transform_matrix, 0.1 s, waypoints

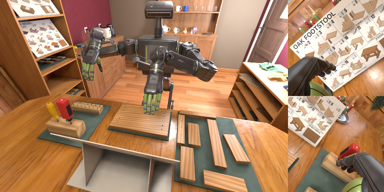R 441 -292 1053, 0 0 -100, 100 0 0, 96, tips 15 -12 123, 21 106 124, 4 106 125, -13 107 122, -28 104 102. L 590 62 1012, 0 0 -100, -100 0 0, 96, tips 15 12 123, 21 -106 124, 4 -106 125, -13 -107 122, -28 -104 102. Base. Camera 1093 167 1397, -80 -21 -56, -25 97 0
right matrix: 0.000 1.000 -0.005 0.441 1.000 0.000 0.002 -0.292 0.002 -0.005 -1.000 1.053; gripper: 0.096; thumb: 0.015 -0.012 0.123; index: 0.021 0.106 0.124; middle: 0.004 0.106 0.125; ring: -0.013 0.107 0.122; little: -0.028 0.104 0.102
left matrix: 0.001 -1.000 -0.004 0.590 -1.000 -0.001 0.003 0.062 -0.003 0.004 -1.000 1.012; gripper: 0.096; thumb: 0.015 0.012 0.123; index: 0.021 -0.106 0.124; middle: 0.004 -0.106 0.125; ring: -0.013 -0.107 0.122; little: -0.028 -0.104 0.102
base: 0.000 0.000 0.000

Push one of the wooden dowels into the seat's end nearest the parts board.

right matrix: 0.000 1.000 -0.001 0.439 1.000 0.000 0.001 -0.292 0.001 -0.001 -1.000 1.054
left matrix: 0.001 -1.000 -0.001 0.588 -1.000 -0.001 0.002 0.062 -0.002 0.001 -1.000 1.013
base: 0.039 -0.009 0.012
